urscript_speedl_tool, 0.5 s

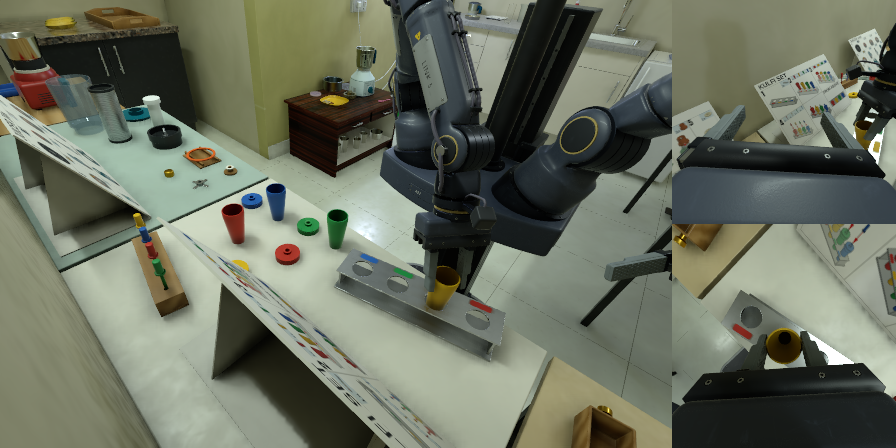R 210 421 362, 5 94 -35, -99 -1 -15, 46. L 360 250 204, -98 7 -20, -17 35 92, 110. Base. Camera 1329, 3 64 77, 100 -5 0

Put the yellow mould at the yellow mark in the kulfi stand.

speedl(in_tool([-0.014, 0.001, 0.038, 0.00, 0.00, 0.00]), a=5) # right
rq_move(172) # right
speedl(in_tool([0.000, 0.000, 0.000, 0.00, 0.00, 0.00]), a=5) # left
rq_move(0) # left
set_base([0.000, 0.000, 0.000])
